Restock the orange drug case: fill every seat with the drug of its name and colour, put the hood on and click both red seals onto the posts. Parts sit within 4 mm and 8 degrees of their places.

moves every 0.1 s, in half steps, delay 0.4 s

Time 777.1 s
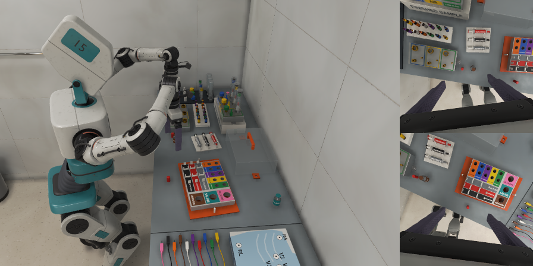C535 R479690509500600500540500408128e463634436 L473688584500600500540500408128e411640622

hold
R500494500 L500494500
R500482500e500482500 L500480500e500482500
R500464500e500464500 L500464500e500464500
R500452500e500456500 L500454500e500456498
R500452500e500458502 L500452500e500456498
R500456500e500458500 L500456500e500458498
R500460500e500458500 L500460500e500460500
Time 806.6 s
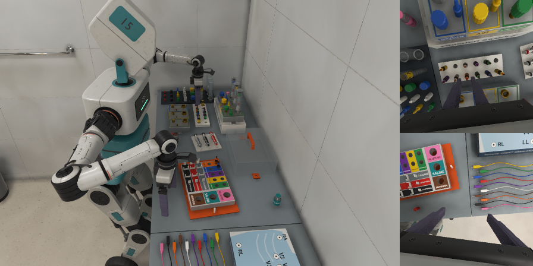C535 R480705437500600500486500401128e414651404 L505723653500600500510500400029e435658678

L500538500
L500530500
L500516500
hold
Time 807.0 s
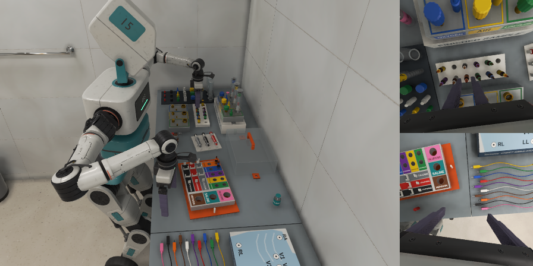C535 R480705437500600500486500401128e414651404 L505732652500600500510500400029e435658678

L500500500
L500500500500500500483
hold
hold
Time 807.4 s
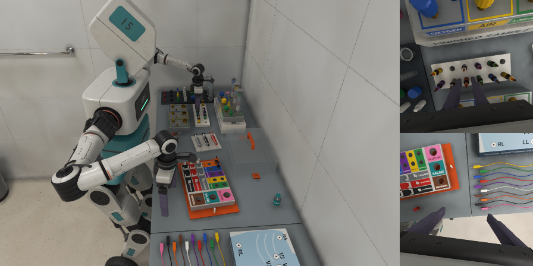C535 R480705437500600500486500401128e414651404 L505736652500600500510500400029e436658678

hold
hold
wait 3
L500474500
L500444498
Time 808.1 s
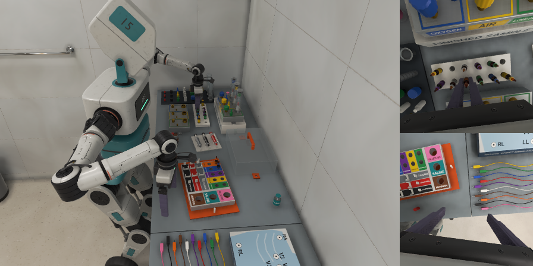C535 R480705437500600500486500401128e414651404 L505736652500600500509500400015e436658678

L501420494
L502410484
L506430452
L510460419
L514484401500498502500
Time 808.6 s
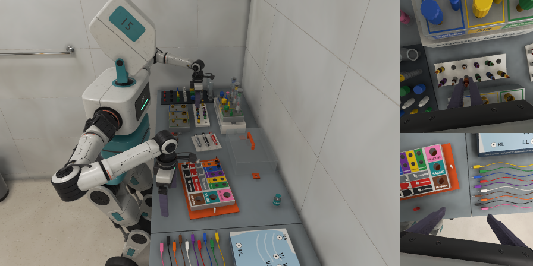C535 R480705437500600500486500401128e414651404 L505725652500600500510500400015e435658678

L513498397
L513504395498498500500e571486481
L513504395498496500500e574482473
L513504397498496500500
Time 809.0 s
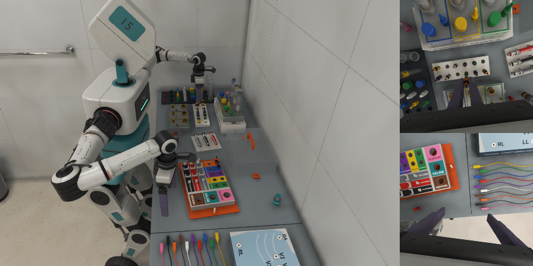C535 R480705437500600500486500401128e414651404 L508715634500600501511501401015e445657677

L515504397
L513504395498498500500
L513504395
L513504397498496500500e578484437
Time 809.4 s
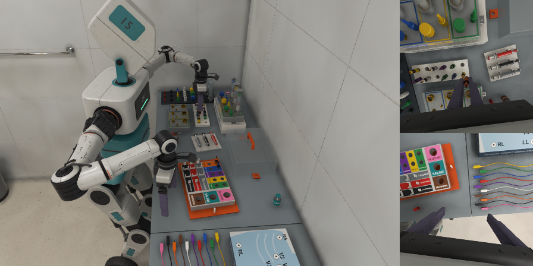C535 R480705437500600500486500401128e414651404 L510715614500600501513501401015e463654671

L513504397
L515502397
L513504397498498500500
L513504397
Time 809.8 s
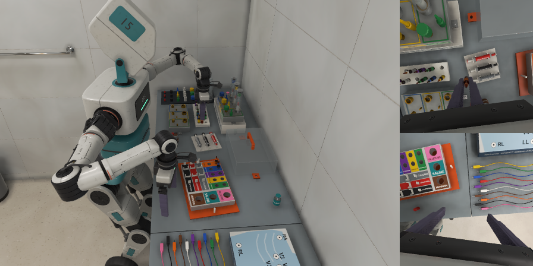C535 R480705437500600500486500401128e414651404 L513716590499600501515501401015e482651658

L513504397498498498500
L515506397498496498500
L515506397e538498402
L513508397498498500500e530498401
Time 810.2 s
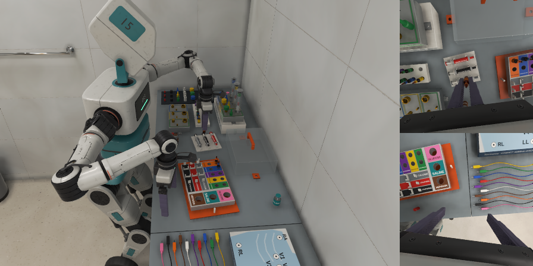C535 R480705437500600500486500401128e414651404 L516717565499600501516501401015e496650640

L513512397498498500500e522502402
L512520403498498498500
L511528415500498498500
L507534440
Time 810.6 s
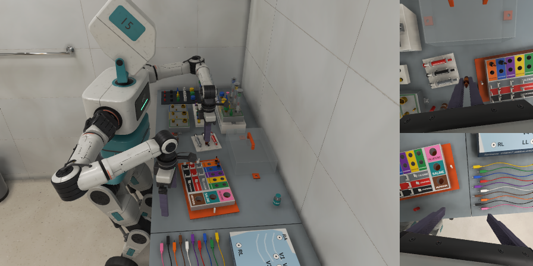C535 R480705437500600500486500401128e414650404 L518719544499600501518501402015e505649618

L506532467
L504520486
hold
L500500500
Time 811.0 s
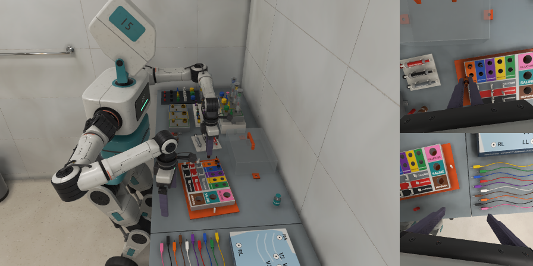C535 R480705437500600500486500401128e414651404 L520724526499600501520502402015e507652599

hold
L500502500
L502506500500498500500
L502512500
L500516500
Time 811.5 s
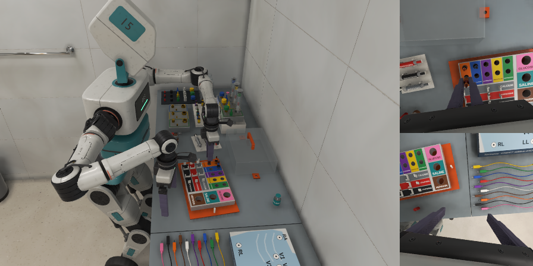C535 R480705437500600500486500401128e414651404 L521727524500600501520501402015e507654598

L500516500
L500510500
hold
hold
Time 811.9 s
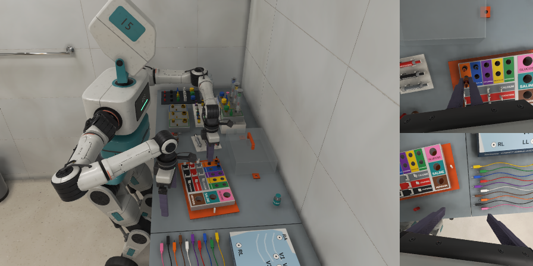C535 R480705437500600500486500401128e414651404 L521729524500600501521501402015e507655597

L500508500
L500518500
L500520500
L500518500500500500510
L500512500500500500509
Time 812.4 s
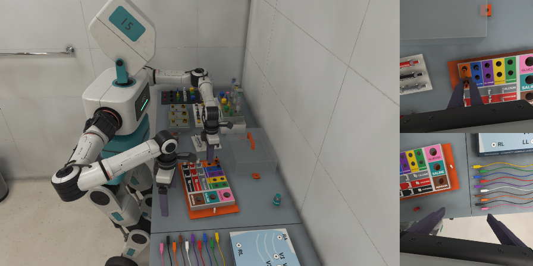C535 R480705437500600500486500401128e414651404 L521731524500600501521501402015e507656597

hold
hold
hold
hold
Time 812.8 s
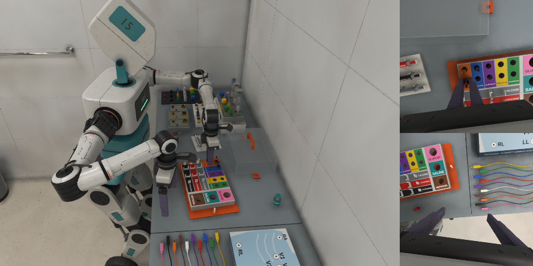C535 R480705437500600500486500401128e414651404 L521735524500600501521501402015e507658597

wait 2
L500474500
L500446502500500500505
L499424512
L497420528
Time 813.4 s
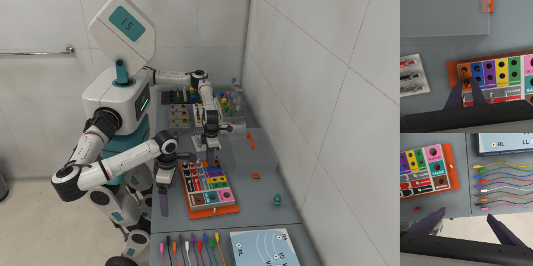C535 R480705437500600500486500401128e414651404 L521735524500600501521501402024e507658597

L493446558500502500500
L487480587500504500500
L486498599
L487504601500502502500
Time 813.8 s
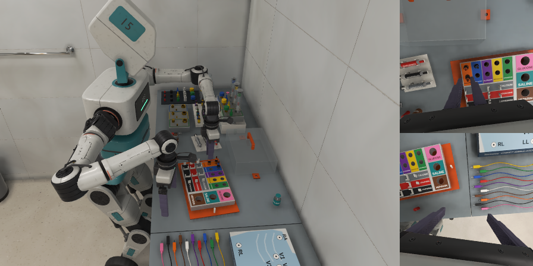C535 R480705437500600500486500401128e414651404 L520719529500600500520500402029e507651601

L487508601500504502500
L485508601e464500594
L485508601502502500500
L485506601502504500500
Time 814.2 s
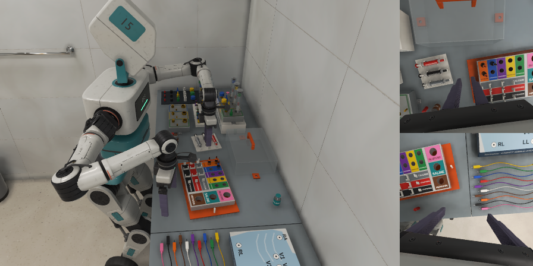C535 R480705437500600500486500401128e414651404 L518718548500600500519500402029e504650622

L487508601
L487506601502502502500
L485506601502504502500
L485506601
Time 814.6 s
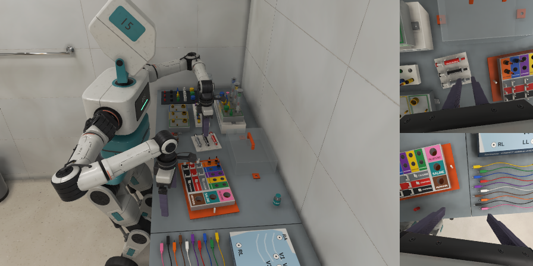C535 R480705437500600500486500401128e414651404 L515720570501600499516499401029e494651643

L487508601502502500500
L487508601502504500500
L487506601
L486506599502502500500
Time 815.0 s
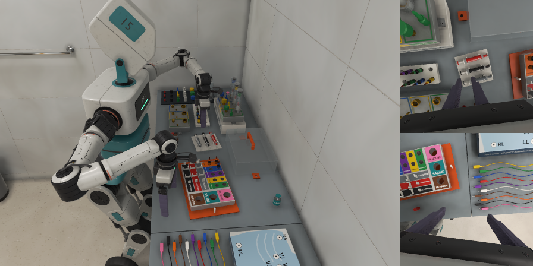C535 R480705437500600500486500401128e414651404 L512721592500600499514499401029e479654660

L486506597502502500500
L488506593500502500500
L491504575500502500500
L493504554502502500500
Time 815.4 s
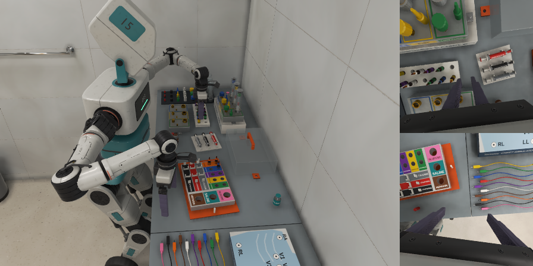C535 R480705437500600500486500401128e414651404 L509723617500600500511500401029e460656672

L499502528
hold
hold
hold
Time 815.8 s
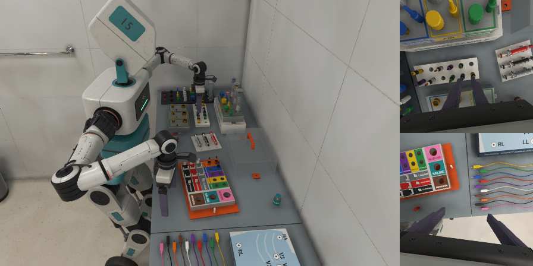C535 R480705437500600500486500401128e414651404 L507724632500600500510500400029e447657676

L500516498
L500534500
L498542500
L500542500
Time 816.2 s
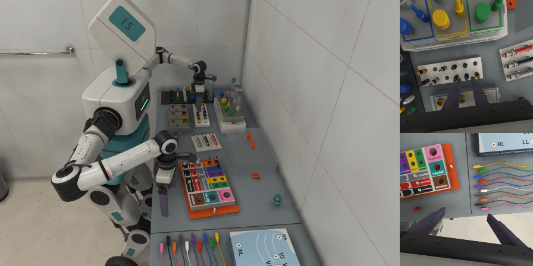C535 R480705437500600500486500401128e414651404 L507724633500600500510500400029e446657677

L500538500
L500530500
L500516500
L500506500
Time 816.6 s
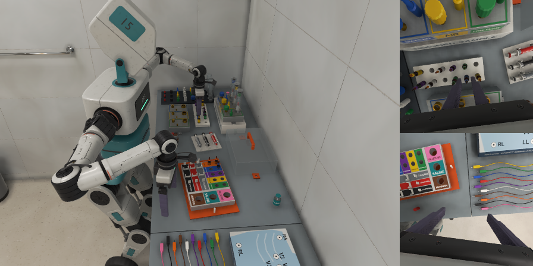C535 R480705437500600500486500401128e414651404 L507733633500600500510500400029e447658677

hold
L500500500500500500482
hold
hold
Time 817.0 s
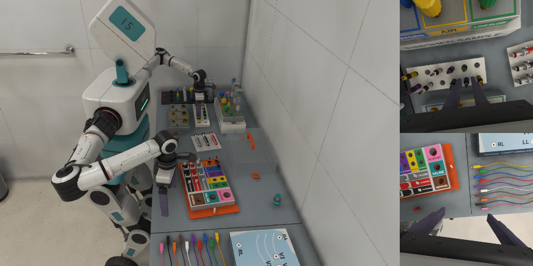C535 R480705437500600500486500401128e414651404 L507736633500600500510500400029e447658676

hold
hold
hold
L500474500
L500444498
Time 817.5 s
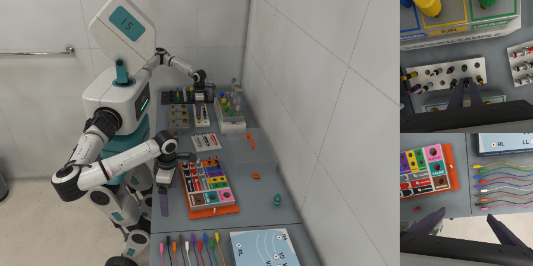C535 R480705437500600500486500401128e414651404 L507736633500600500510500400015e447658676

L501420494
L502412486
L506430454
Re500502500 L510456423500498502500e565482480
L514480405e580478472
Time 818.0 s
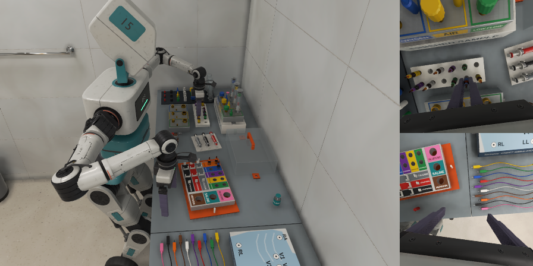C535 R480705437500600500486500401128e414651404 L507725632500600500510500400015e447658677

L515492399500498500500e583482466
L513498397500496500500e586484456
L515498397498496500500e583484450
L515496397
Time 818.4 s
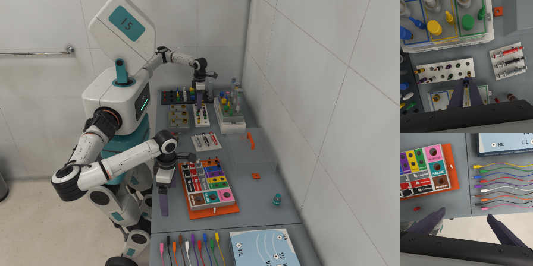C535 R480705437500600500486500401128e414651404 L509714620500600501510501401015e459654673

L515496397498498500500
L515496397
L515496397498496500500
L515498399e560486421
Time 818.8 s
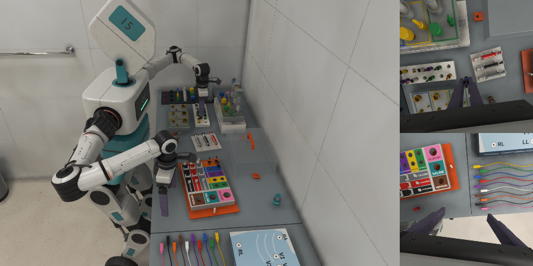C535 R480705437500600500486500401128e414651404 L512714595499600501513501401015e478651661

L515498399498498498500
L515496399498498498500
L515496399
L515498399498496500500
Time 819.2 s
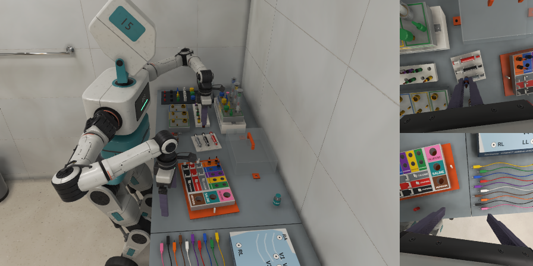C535 R480705437500600500486500401128e414651404 L515713572499600501515501401015e494648643

L515498397
L515500397500498498500
L515506399500498498500
L514516401498496498500
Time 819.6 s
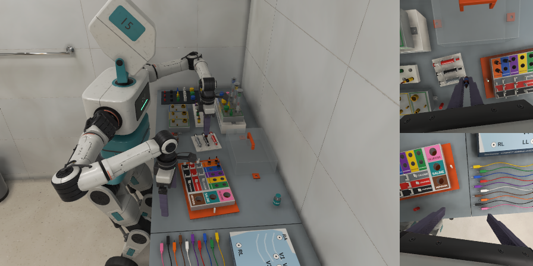C535 R480705437500600500486500401128e414651404 L518712549499600501517501401015e503647623

L513528409e501508411
L511542429
L508550453
L505550476
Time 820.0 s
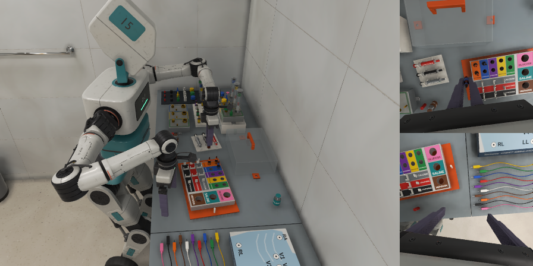C535 R480705437500600500486500401128e414651404 L521714527499600501519501402015e507648600

L503544492
L502526496
hold
L500500500
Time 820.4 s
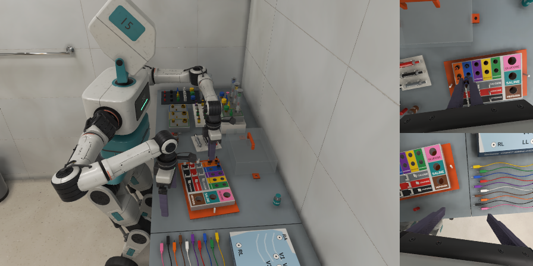C535 R480705437500600500486500401128e414651404 L522723516500600501520501402015e506652588

hold
L500500502
L500506502
L500512502500498502500
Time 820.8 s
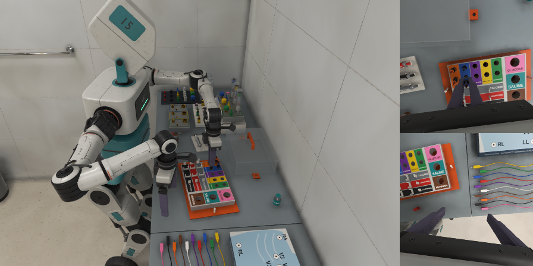C535 R480705437500600500486500401128e414651404 L522727515500600500520500402015e506654588

L500516500
L500516500
L500510500
hold
hold
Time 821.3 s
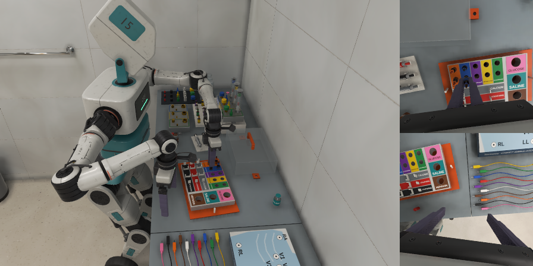C535 R480705437500600500486500401128e414651404 L523729515499600500521500402015e506655588

L500508500
L500518500
L500520500
L500518500500500498510
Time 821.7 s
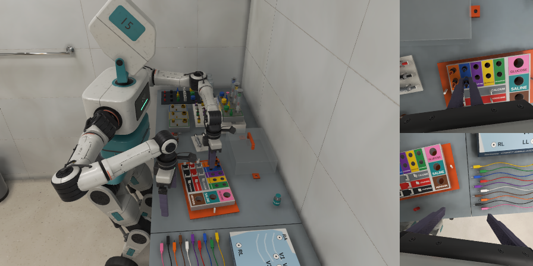C535 R480705437500600500486500401128e414651404 L522731515499600500521500402015e506656588

L500512500500500498509
hold
hold
hold
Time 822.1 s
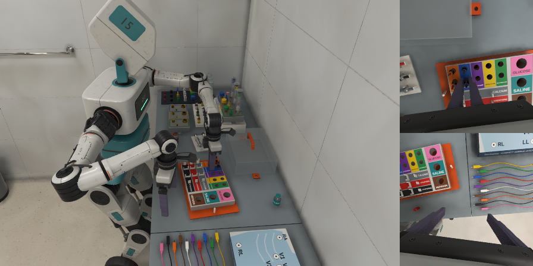C535 R480705437500600500486500401128e414651404 L523735515500600500521500402015e506658588

hold
hold
hold
L500474500
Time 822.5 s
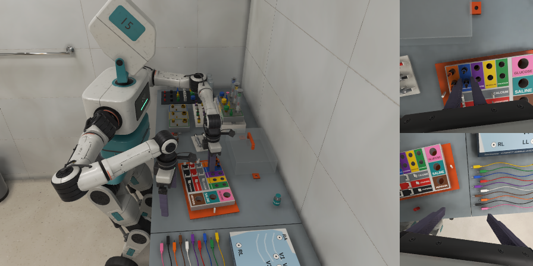C535 R480705437500600500486500401128e414651404 L522735515500600500521500402024e506658588

L500446502
L499424508
L498416518500500502505
L498440550500502502500
L496472582
L496494598500502500500
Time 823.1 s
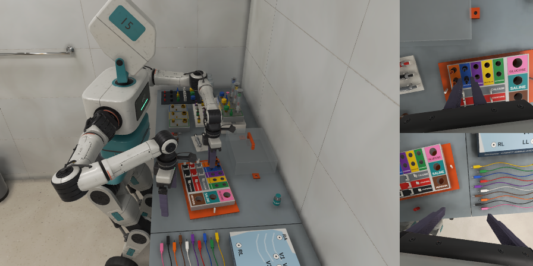C535 R480705437500600500486500401128e414651404 L522722516500600500521500402024e506653589

L496502600500502500500
L494506600502504500500
L494508600
L493508602502502502500
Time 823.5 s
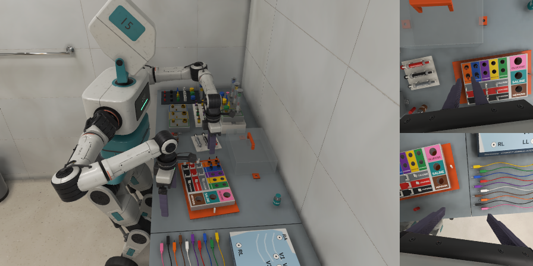C535 R480705437500600500486500401128e414651404 L522716531500600499519499402029e507648605

L495508602502502502500
L496506600e461498584
L494506600502502500500
L494506600500504500500
